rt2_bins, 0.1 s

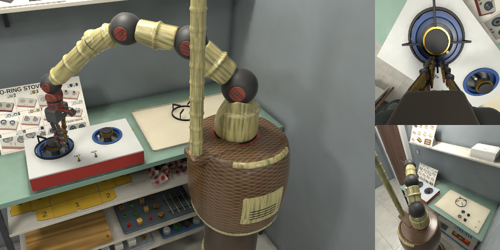R 473 595 132, -1 0 -100, 71 -71 -1, 16. Base. Camera -943 639 1079, 76 -34 -55, -40 -92 1

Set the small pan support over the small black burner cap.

0 128 128 134 127 127 128 216 128 128 128
